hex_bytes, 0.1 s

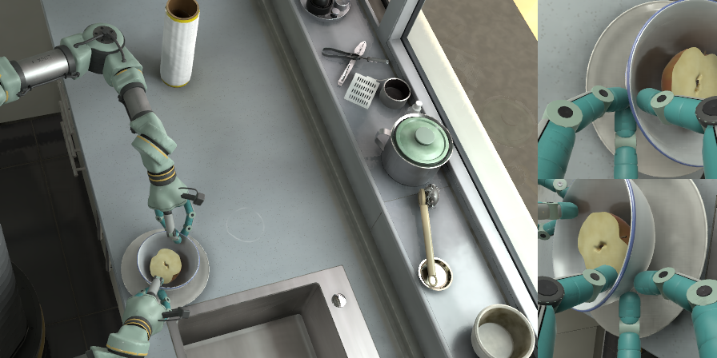R 28 1681 664, 22 57 79, -15 82 -55, 14, tips 0 -18 147, 11 9 144, -10 8 144. L 67 1676 799, 29 83 -47, -9 -47 -88, 6, tips 0 17 144, 9 0 146, -5 -5 146. Camera 1738, 14 86 49, 99 -16 0

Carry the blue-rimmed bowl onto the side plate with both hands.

7FD7FF7ED800800800C838007DA80183381680D7CB81780C7FB8017F1800800800D4680082180B83A7C98047A37D3805
